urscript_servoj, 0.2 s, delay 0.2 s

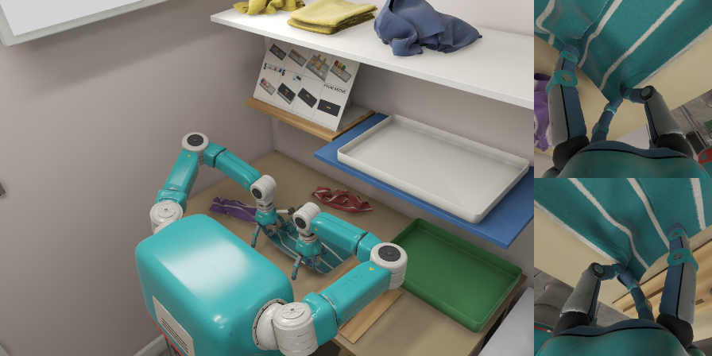R joints 89 28 -73 106 -93 90 5, 379 -17 45, 0 0 -100, 0 -100 0, 0, tips 0 -6 122, 75 0 122, 0 4 119, -75 0 122. L joints 96 62 -89 124 -86 74 -8, 383 187 48, 0 0 -100, 0 -100 0, 0, tips 0 3 120, 75 0 122, 0 -9 120, -76 0 122. Torso joints 304. Base. Camera -340 -722 1153, 51 62 -59, 73 -68 -8
servoj([1.5542, 0.4937, -1.2682, 1.8495, -1.6304, 1.5715, 0.0853]) # right
rq_move(255) # right
set_thumb([0.000, -0.006, 0.122]) # right
set_index([0.075, 0.000, 0.122]) # right
set_middle([0.000, 0.004, 0.119]) # right
set_ring([-0.075, 0.000, 0.122]) # right
servoj([1.6770, 1.0762, -1.5536, 2.1709, -1.5062, 1.2915, -0.1477]) # left
rq_move(255) # left
set_thumb([0.000, 0.003, 0.120]) # left
set_index([0.075, 0.000, 0.122]) # left
set_middle([0.000, -0.009, 0.120]) # left
set_ring([-0.076, 0.000, 0.122]) # left
set_torso([0.304])
set_base([0.000, 0.000, 0.0000])

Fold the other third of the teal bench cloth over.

servoj([1.5981, 0.5040, -1.2301, 1.7571, -1.5773, 1.6046, -0.0039]) # right
set_thumb([0.000, 0.007, 0.113]) # right
set_middle([0.000, -0.011, 0.108]) # right
set_ring([-0.075, 0.000, 0.121]) # right
servoj([1.7292, 1.0729, -1.5327, 2.0719, -1.4197, 1.3315, -0.2424]) # left
set_thumb([0.000, -0.007, 0.113]) # left
set_middle([0.000, 0.007, 0.109]) # left
